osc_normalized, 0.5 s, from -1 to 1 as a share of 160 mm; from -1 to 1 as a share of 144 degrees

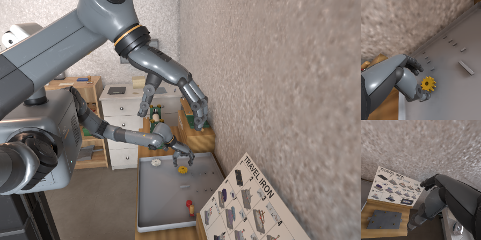R 413 -331 590, 0 0 -100, 91 -42 0, 96, tips 17 -13 122, 29 106 123, 6 107 125, -18 107 121. L 570 193 56, 0 0 -100, -100 1 0, 58, tips 16 -10 123, 27 -84 125, 6 -84 125, -13 -40 67. Base. Camera 339 -730 775, 20 88 -44, 97 -22 1

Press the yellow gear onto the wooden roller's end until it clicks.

[0.000, 0.000, 0.000, 0.000, 0.000, 0.000, -1.00, 0.000, 0.000, 0.000, 0.000, 0.000, 0.000, 0.000, 0.000, 0.000, 0.000, 0.000, 0.000, -0.005, 0.001, -0.178, 0.000, 0.000, 0.000, -0.21, 0.000, 0.000, 0.000, 0.000, 0.000, 0.000, 0.000, 0.000, 0.000, 0.000, 0.000, 0.000, 0.000, 0.000, 0.000]
